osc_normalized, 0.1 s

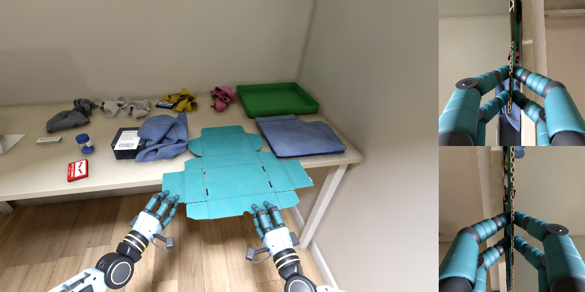R 497 -191 793, 99 13 7, -7 0 100, 0, tips 19 -6 130, 19 6 130, -19 6 130, -19 -6 130. L 570 66 798, 82 -58 5, 7 0 -100, 0, tips 19 5 130, 19 -6 131, -19 -7 131, -19 5 130. Base. Head -9 38. Camera 138 -14 1323, 78 -12 -62, -15 -99 0

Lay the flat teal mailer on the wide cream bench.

[0.003, 0.003, 0.080, 0.002, -0.012, -0.002, 1.00, 0.000, 0.000, 0.000, 0.000, 0.000, 0.000, 0.000, 0.000, 0.000, 0.000, 0.000, 0.000, 0.004, 0.003, 0.083, 0.001, -0.010, 0.001, 1.00, 0.000, 0.000, 0.000, 0.000, 0.000, 0.000, 0.000, 0.000, 0.000, 0.000, 0.000, 0.000, 0.000, 0.000, 0.000, 0.000, 0.000]
